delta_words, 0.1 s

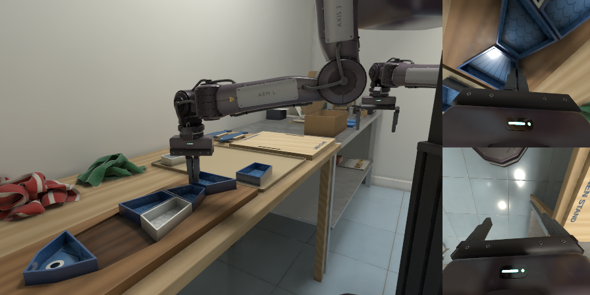R 590 205 1051, 0 100 0, -88 0 48, 110. L -82 270 713, 0 100 0, -100 0 9, 3. Base. Camera 314, -1 25 97, 100 3 0

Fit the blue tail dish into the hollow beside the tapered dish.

R right 0 tipaway 0 L down 5 tipaway 0 close 3 B500500500
